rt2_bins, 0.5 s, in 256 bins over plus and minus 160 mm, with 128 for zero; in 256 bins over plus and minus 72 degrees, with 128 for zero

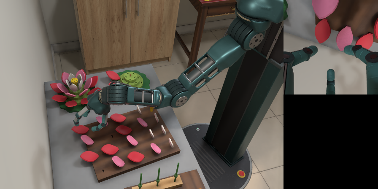R 678 -177 136, 51 -17 -84, 43 90 8, 64, tips 0 -40 153, 35 20 153, -35 20 153. Base. Camera 913 504 1057, -40 -55 -74, -83 56 3

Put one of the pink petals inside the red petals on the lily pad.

0 153 148 117 128 125 125 145 128 128 128 128 128 128 128 128 128 128 128 128
